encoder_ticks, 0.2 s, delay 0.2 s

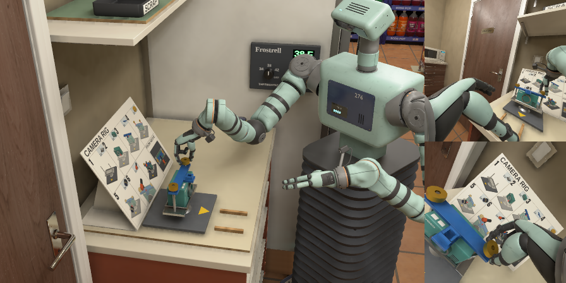R joints 56 9 0 83 36 -145 105, 601 -234 165, 0 -1 -100, 66 -76 0, 4, tips -1 27 104, 26 52 105, 6 36 61. L joints 12 31 -16 135 45 -56 85, 434 88 183, 26 -86 -45, -95 -16 -25, 81, tips 13 10 103, 18 -89 104, 3 -89 105. Torso joints 280. Base. Camera 1340 871 952, -54 -70 -48, -79 61 -1
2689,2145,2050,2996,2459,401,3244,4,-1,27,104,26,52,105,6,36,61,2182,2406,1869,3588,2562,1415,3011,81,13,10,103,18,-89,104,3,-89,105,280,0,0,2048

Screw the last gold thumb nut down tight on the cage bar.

2690,2145,2051,2996,2459,400,3244,0,10,30,103,18,49,103,6,36,61,2182,2406,1869,3589,2562,1415,3011,81,13,10,103,18,-89,104,3,-89,105,280,0,0,2048
